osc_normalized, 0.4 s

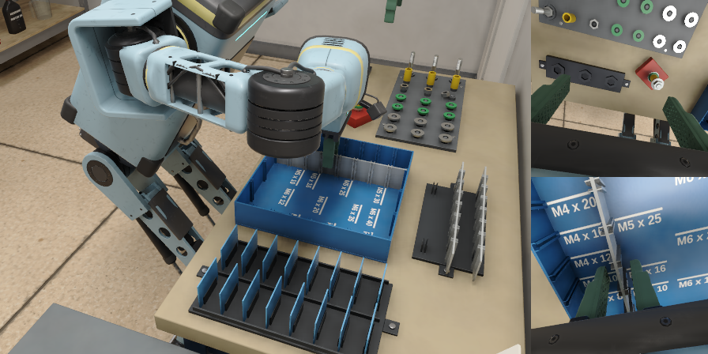R 376 -91 48, 1 -1 -100, -1 -100 1, 26. L 419 260 245, -1 0 -100, 0 -100 0, 110. Base. Camera 542 -930 631, -27 75 -60, 94 34 0

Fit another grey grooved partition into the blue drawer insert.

[0.043, -0.009, 0.236, 0.004, -0.003, -0.073, 0.52, 0.000, 0.000, 0.000, 0.000, 0.000, 0.000, -1.00, 0.000, 0.000, 0.000]
